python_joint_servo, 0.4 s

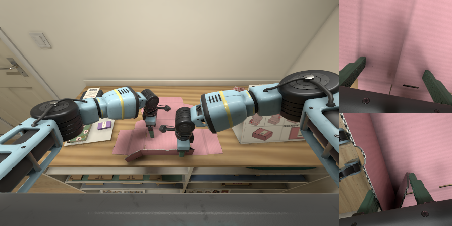R joints 104 17 -118 103 87 -63 -3, 391 -55 38, 0 -1 -100, 100 -1 0, 51. L joints 89 15 -98 67 83 -75 -37, 536 92 15, 0 0 -100, -100 1 0, 109. Torso joints 502. Base. Head 0 46. Camera 112 0 568, 70 0 -72, 0 -100 0
right.servo_j([1.823, 0.293, -2.065, 1.797, 1.511, -1.098, -0.056])
right.gripper.move(0.051)
left.servo_j([1.547, 0.267, -1.718, 1.164, 1.450, -1.301, -0.650])
left.gripper.move(0.109)
torso.move(0.502)
base.move(0.000, 0.000, 0.000)
head.move(0.001, 0.801)

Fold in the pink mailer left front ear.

right.servo_j([1.927, 0.307, -1.991, 1.767, 1.648, -1.183, -0.148])
right.gripper.move(0.090)
left.servo_j([1.611, 0.345, -1.704, 1.331, 1.463, -1.354, -0.581])
left.gripper.move(0.069)
